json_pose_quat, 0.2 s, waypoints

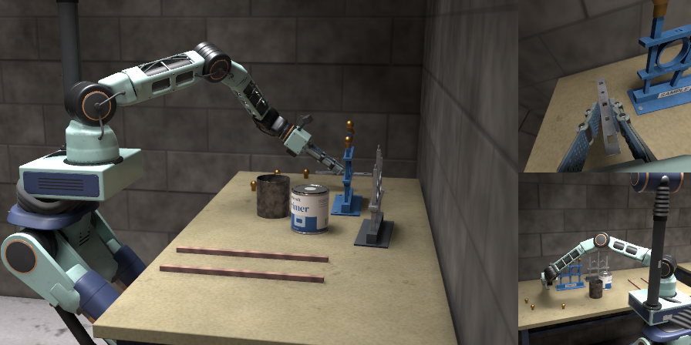R 623 517 74, 83 0 -56, -1 -100 0, 22. Base. Camera 733 -1521 533, -17 96 -23, 98 18 0
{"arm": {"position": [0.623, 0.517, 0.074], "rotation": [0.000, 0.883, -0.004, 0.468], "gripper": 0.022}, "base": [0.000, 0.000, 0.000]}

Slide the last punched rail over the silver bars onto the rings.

{"arm": {"position": [0.623, 0.517, 0.075], "rotation": [0.001, 0.883, -0.004, 0.469], "gripper": 0.000}, "base": [0.017, 0.026, 0.000]}
